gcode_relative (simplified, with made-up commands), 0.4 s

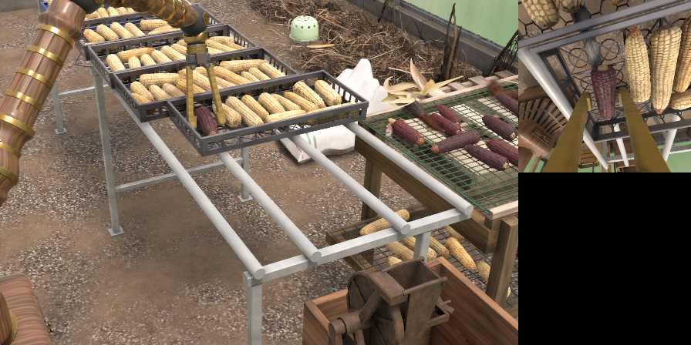R 831 500 871, -4 -34 -94, 99 -11 0, 70. Camera 63 -1459 1923, 38 77 -51, 90 -44 0

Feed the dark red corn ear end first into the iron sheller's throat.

G91 G1 X2.2 Y43.1 Z-3.4 A0.1 B0.1 C3.2 S70.4
